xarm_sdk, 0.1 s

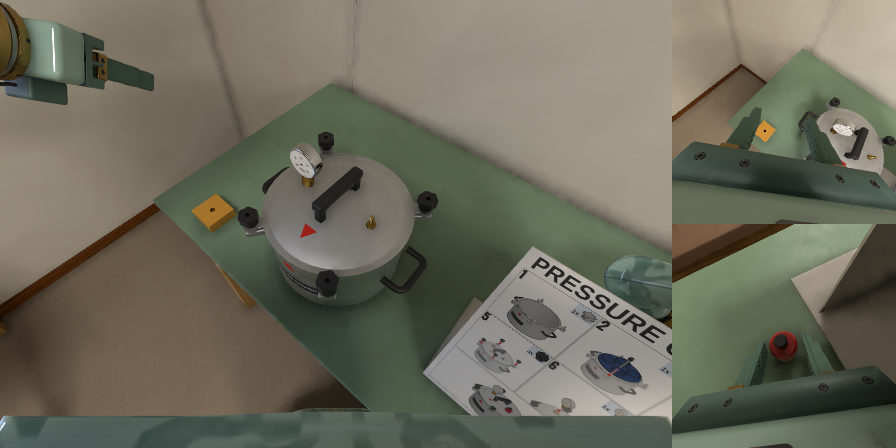R 206 -549 23, -59 -40 -70, -56 83 0, 48. L 505 274 396, 71 -18 -68, -25 -97 0, 62. Base. Head 0 56. Camera 131 0 620, 56 0 -83, 0 -100 0
right.set_servo_cartesian([206.3, -548.9, 22.8, 179.9, -45.2, -145.7])
right.set_gripper_position(370)
left.set_servo_cartesian([505.2, 273.9, 396.2, 179.7, -46.9, -14.0])
left.set_gripper_position(476)
base.move(0.0, 0.0, 0.0)
head.move(0.0, 56.1)

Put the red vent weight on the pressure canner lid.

right.set_servo_cartesian([203.0, -551.4, 18.7, 180.0, -45.0, -145.7])
left.set_servo_cartesian([505.4, 274.1, 396.1, 179.7, -46.9, -14.0])
base.move(0.1, -0.1, 0.0)
